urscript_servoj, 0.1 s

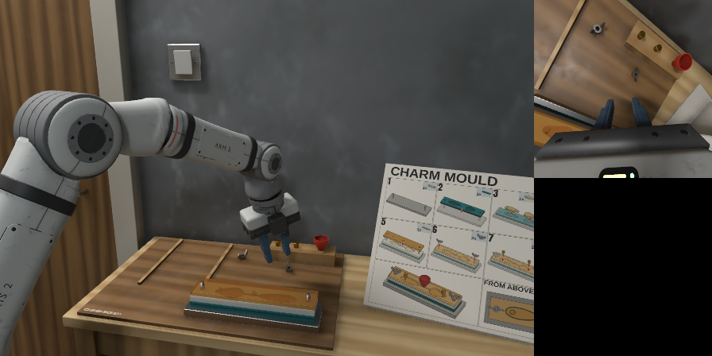R joints -3 29 83 1 52 117, 704 33 87, 27 3 -96, 87 -43 23, 32. Torso joints 321. Base. Camera 50 -509 498, 72 63 -28, 66 -75 0
servoj([-0.0450, 0.5026, 1.4473, 0.0240, 0.9124, 2.0455])
rq_move(180)
set_torso([0.321])
set_base([0.000, 0.000, 0.0000])

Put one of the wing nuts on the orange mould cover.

servoj([-0.0080, 0.5662, 1.3982, 0.2291, 0.8384, 2.1683])
